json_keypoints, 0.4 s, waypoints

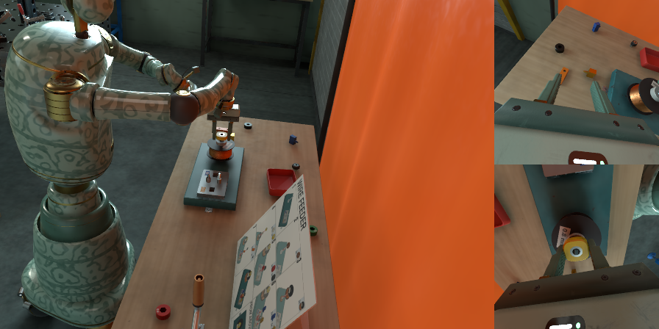R 541 -11 116, 0 0 -100, -100 9 0, 42. L 505 207 127, 79 0 -61, 1 -100 1, 56. Base. Camera 383 -1374 886, 16 83 -54, 99 -13 9
{"right": {"points": [541.1, -11.0, 236.3, 572.1, -13.4, 116.3, 510.3, -8.0, 116.2]}, "left": {"points": [410.2, 206.9, 200.6, 505.3, 168.9, 127.5, 504.7, 244.7, 126.6]}, "base": [0.0, 0.0, 0.000]}

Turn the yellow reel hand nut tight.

{"right": {"points": [540.5, -12.8, 237.5, 555.3, -35.3, 117.7, 525.6, 7.5, 117.3]}, "left": {"points": [409.5, 206.0, 201.2, 504.7, 168.1, 128.1, 504.0, 243.9, 127.3]}, "base": [-0.1, 0.1, 0.000]}
